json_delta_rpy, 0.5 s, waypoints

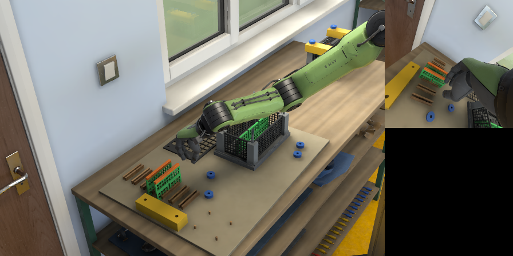R 472 -571 172, -2 -5 -100, -6 -100 5, 19, tips 15 30 124, 24 63 125, 7 64 125, -10 40 66. Base. Camera 1310 206 1037, -62 -56 -55, -64 77 -6

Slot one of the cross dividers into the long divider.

{"arm": {"position": {"x": 4.8, "y": -44.1, "z": -12.7}, "rotation": {"roll": -0.7, "pitch": 0.0, "yaw": 1.8}, "grip": 0.27, "thumb": {"thumb_x": 0.0, "thumb_y": -3.0, "thumb_z": 0.0}, "index": {"index_x": 0.0, "index_y": 4.0, "index_z": 0.0}, "middle": {"middle_x": 0.0, "middle_y": 4.0, "middle_z": 0.0}, "ring": {"ring_x": 0.0, "ring_y": 0.0, "ring_z": 0.6}}}
